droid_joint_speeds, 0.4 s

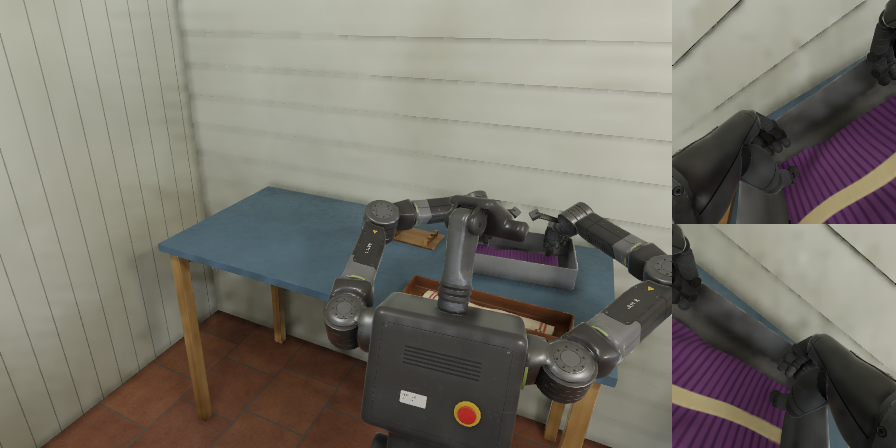R joints -46 139 73 80 80 -51 46, 741 -226 893, 20 9 -97, 98 3 20, 28, tips 15 25 125, 21 68 125, 4 68 125, -12 69 122, -28 71 109. L joints 130 6 -102 64 72 -60 65, 743 -42 892, 20 -10 -97, -98 4 -21, 29, tips 15 -25 124, 21 -68 125, 4 -69 125, -13 -68 121, -28 -71 109. Torso joints 88. Base. Camera -694 -57 1570, 85 32 -42, 35 -94 0

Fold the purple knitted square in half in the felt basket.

[0.33, -0.07, 0.03, 0.09, 0.17, -0.31, -0.09, 0.68, -0.001, -0.005, 0.002, 0.000, 0.006, 0.000, 0.000, 0.007, 0.000, 0.000, 0.006, 0.000, 0.000, 0.007, 0.000, 0.27, 0.10, 0.14, 0.15, 0.15, -0.29, -0.08, 0.67, 0.000, 0.007, 0.000, 0.000, -0.007, 0.000, 0.000, -0.007, 0.000, 0.000, -0.009, 0.000, 0.001, -0.010, -0.001, -0.002, 0.000, 0.000, 0.000]
